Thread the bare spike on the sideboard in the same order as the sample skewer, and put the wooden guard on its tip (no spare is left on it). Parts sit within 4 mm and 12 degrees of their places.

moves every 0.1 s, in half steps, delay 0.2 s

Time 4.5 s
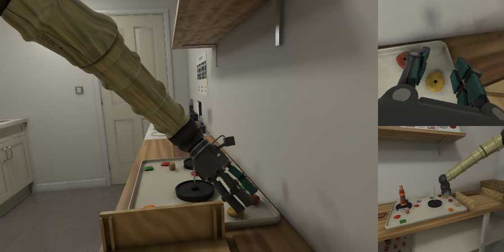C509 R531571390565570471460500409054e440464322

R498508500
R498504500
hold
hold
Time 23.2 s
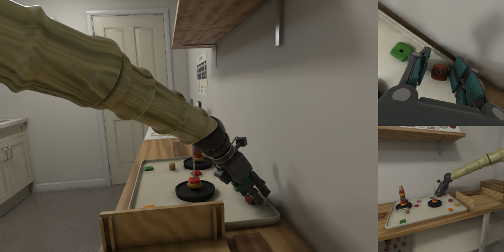C509 R541575407555579527544500410050e443482304

hold
hold
R500500500
R498488500500500500497
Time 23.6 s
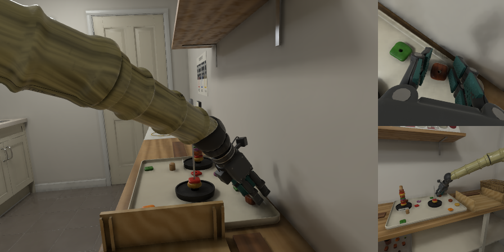C509 R541575407555579527544500410036e442482304

R496466501
R486438502e485472486
R472414505e476460478
R458402505500504500500e470448479
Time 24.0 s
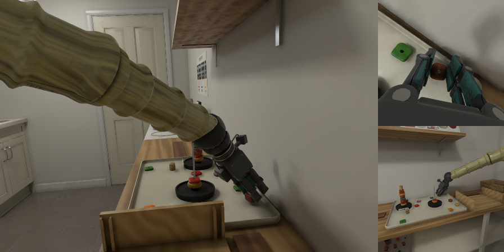C509 R541572407555579527544500410032e442480303

R446402505500510500500e467440485
R439406509500516500500e466438492
R433412512498518500500e467438500
R429416514498520500500e468438505
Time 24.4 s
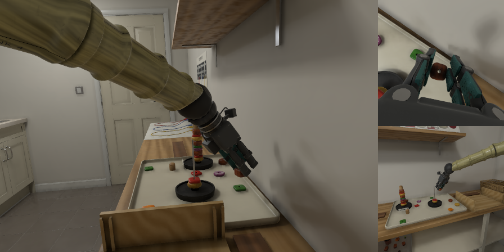C509 R532553408557578525541500409032e436470299

R426420519498520502500
R419428524500520502500
R414436531500520500500e470440524
R414454541498518500500e478448536
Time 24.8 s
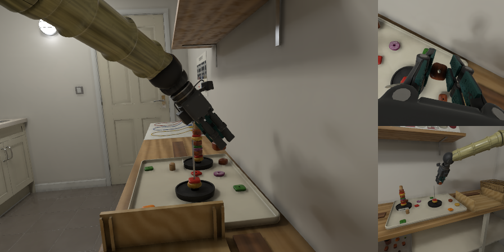C509 R517534411560579517527500404032e428456299

R415482551498518502500e487456553
R428508553498514502500e496468558
R451524545e505484550
R475526529500502500500e508496533
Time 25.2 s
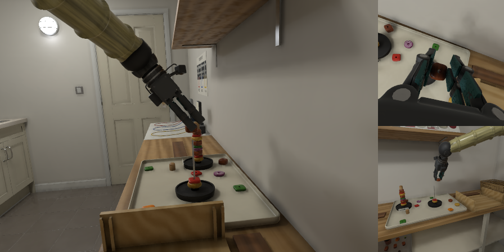C509 R499525419561579509514500401032e423445306

Re506502513
R498502502
hold
hold
